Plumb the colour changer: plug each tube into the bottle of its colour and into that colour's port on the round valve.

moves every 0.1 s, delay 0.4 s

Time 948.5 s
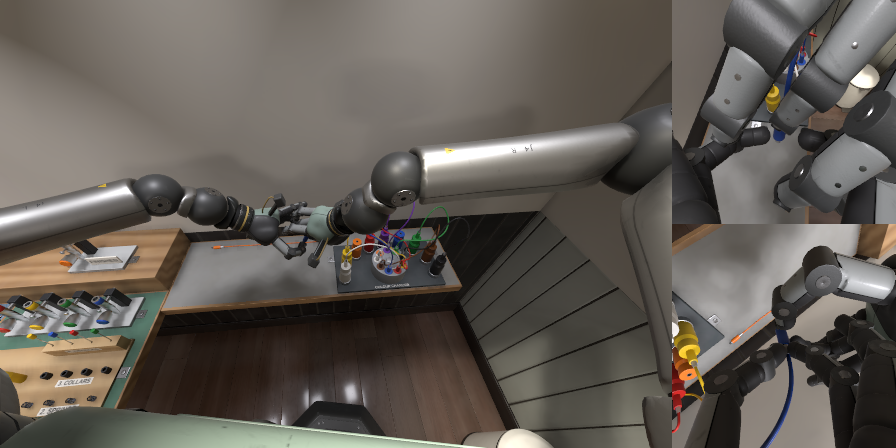C546 R482606345452576545420442513000t500493644i523555650m500510648r477547649e589531307 L479613345578561515515505401023t500521629i523398629m500481631r477397629e366555284

Rt500507498i500496499m500493496
hold
hold
Rt500508496i500495499m500506502r500499499
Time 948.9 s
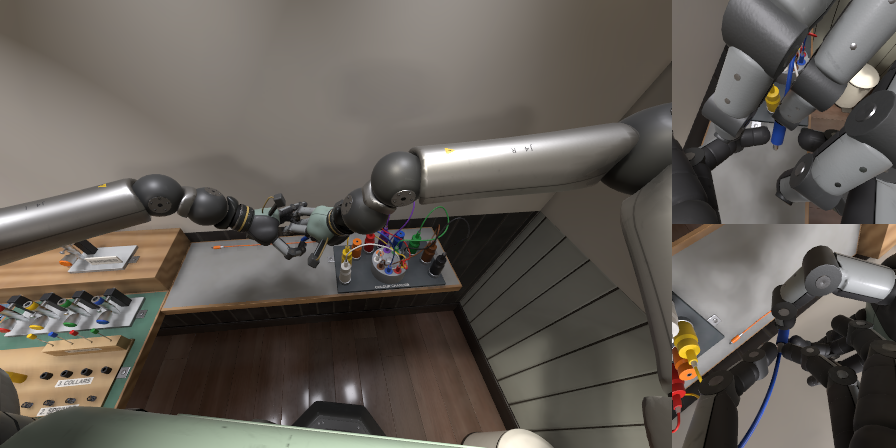C546 R482606345452576545420442513002t500484647i523551649m500504645r477544648e589531307 L479613345578561515515505401023t500521629i523398629m500481631r477397629e366555284

Rt500513493m500509504
Rt500516492i500495499m500511504
Ri500497499m500507503
Rt500500501m500499500
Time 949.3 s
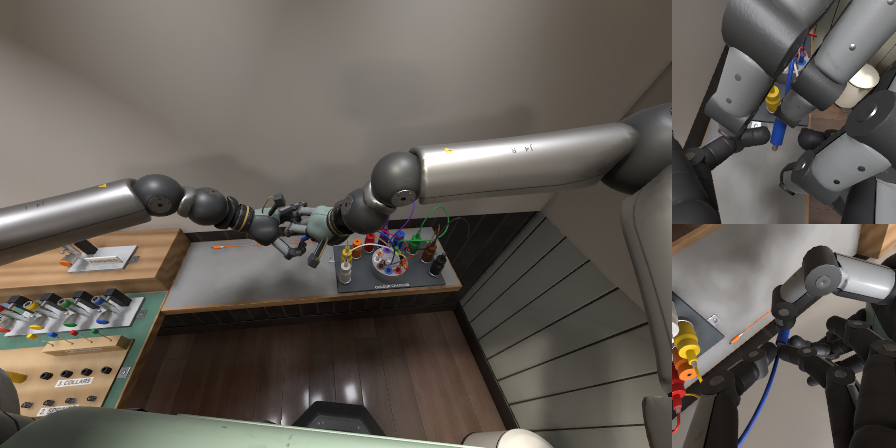C546 R482606345452576545420442513000t500484648i523547648m500502643r477542648e589531307 L479613345578561515515505401023t500521629i523398629m500481631r477397629e366555284

Rt500494503m500494498
Rt500493504
Rm500495498
hold
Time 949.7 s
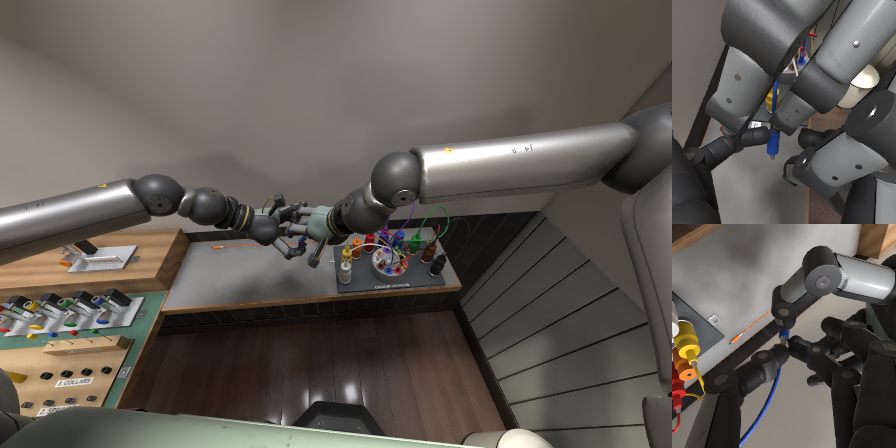C546 R482606345452576545420442513000t500497641i523542647m500513648r477541647e589531307 L479613345578561515515505401023t500521629i523398629m500481631r477397629e366555284

Rt500498501
hold
hold
hold
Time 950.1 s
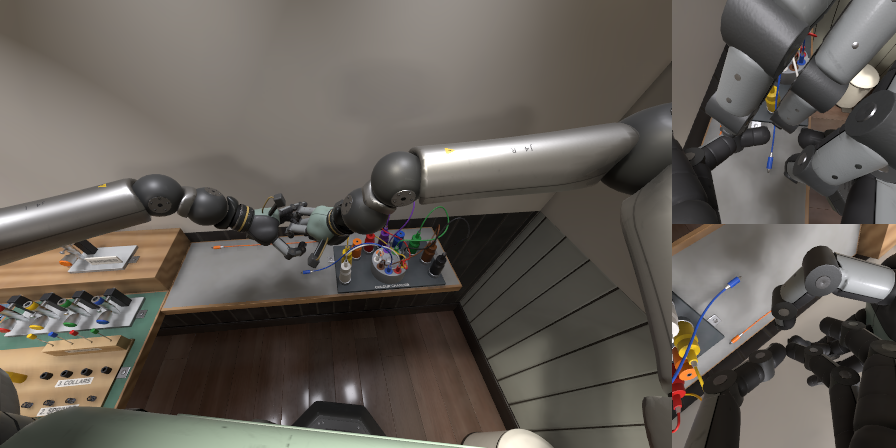C546 R482606345452576545420442513000t500492644i523541647m500508646r477541647e589531307 L479613345578561515515505401023t500521629i523398629m500481631r477397629e366555284

hold
R505493495 Lm500499500
R509486490 L499499499
R515480485 L492500497
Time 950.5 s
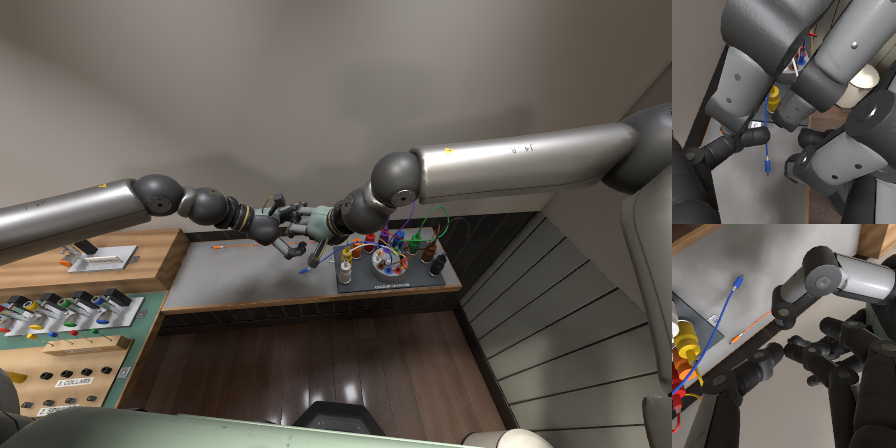C546 R482606345452576545420442513000t500491645i523541647m500507646r477541647e589531307 L479613345578561515515505401023t500521629i523398629m500481631r477397629e366555284

R520478481 L484503497500500502500
R522480479e519486485 L480515499498498508500
R522483480e520486484 L481528504496496514500
R518488485 L484537507494495518500
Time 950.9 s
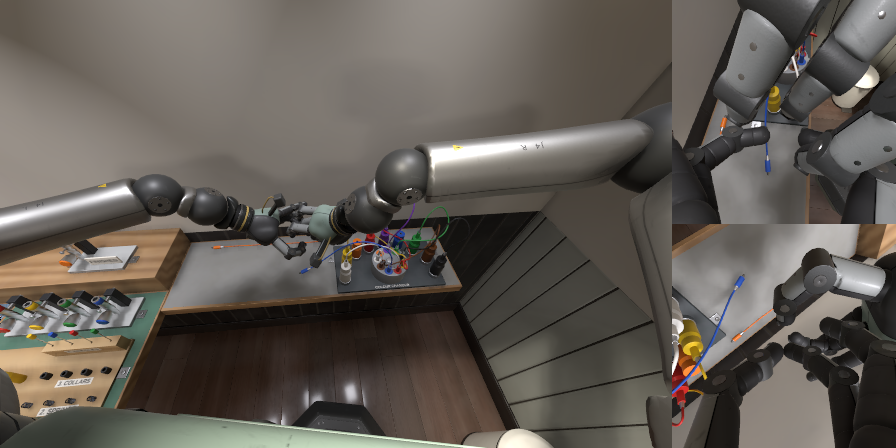C546 R484604343452576545420442513000t500490645i523541647m500507646r477541647e591529306 L479613345578561515515505401024t500521629i523398629m500480631r477397629e366555284

R513492489 L486541509494495520500
R507496494 L491543509495495519500e523501533
L497544508495496517500e527502534
L501540507496496515500e528505531
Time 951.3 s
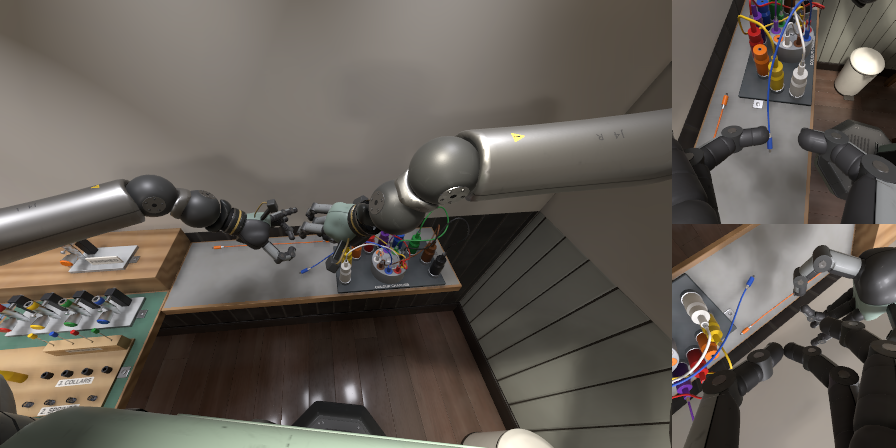C546 R493596335452575545420442513000t500490645i523541647m500507646r477541647e600523300 L470621346570570515517504401024t500521629i523398629m500480631r477397629e366555283

L504536506497497512500e527508527
L506526504499498507500
L506519501
L504508500
